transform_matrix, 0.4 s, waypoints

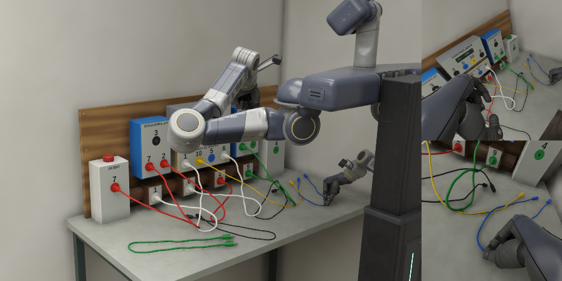R 374 -323 15, 3 34 -94, 100 -8 0, 0, tips 16 40 126, 17 48 124, 6 44 67, -10 40 59, -21 40 54. L 339 109 430, -11 -32 -94, -91 41 -3, 13, tips 17 -27 106, 17 -67 108, 6 -43 74, -10 -40 66, -21 -39 60. Base. Camera -814 1216 769, 76 -60 -26, -62 -78 1
right matrix: 0.076 0.997 0.026 0.374 0.937 -0.080 0.341 -0.323 0.342 -0.001 -0.940 0.015; gripper: 0.000; thumb: 0.016 0.040 0.126; index: 0.017 0.048 0.124; middle: 0.006 0.044 0.067; ring: -0.010 0.040 0.059; little: -0.021 0.040 0.054
left matrix: -0.394 -0.913 -0.110 0.339 -0.854 0.408 -0.323 0.109 0.340 -0.033 -0.940 0.430; gripper: 0.013; thumb: 0.017 -0.027 0.106; index: 0.017 -0.067 0.108; middle: 0.006 -0.043 0.074; ring: -0.010 -0.040 0.066; little: -0.021 -0.039 0.060
base: 0.000 0.000 0.000

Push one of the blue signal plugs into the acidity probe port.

right matrix: 0.075 0.997 0.025 0.372 0.936 -0.079 0.342 -0.306 0.343 -0.003 -0.940 0.010; thumb: 0.020 0.078 0.105; index: 0.025 0.014 0.103; middle: 0.006 0.045 0.063; ring: -0.010 0.041 0.056; little: -0.021 0.041 0.052
left matrix: -0.393 -0.913 -0.112 0.340 -0.854 0.408 -0.324 0.108 0.341 -0.031 -0.939 0.429; thumb: 0.016 -0.027 0.106; middle: 0.006 -0.044 0.073
